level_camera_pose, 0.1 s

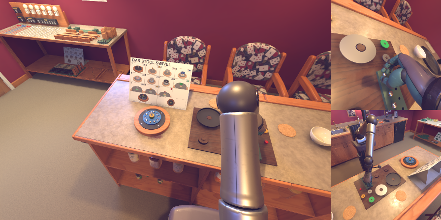R 475 735 500, 0 100 0, 84 0 55, 10, tips 15 33 124, 24 57 125, 6 59 125, -10 40 66, -22 39 59. Base. Camera 773, 0 73 68, 100 0 0
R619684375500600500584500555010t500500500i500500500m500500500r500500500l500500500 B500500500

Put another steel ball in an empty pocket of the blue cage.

R619682375500600500584500555000t501514496i499498499m500493497r500500497l501500498
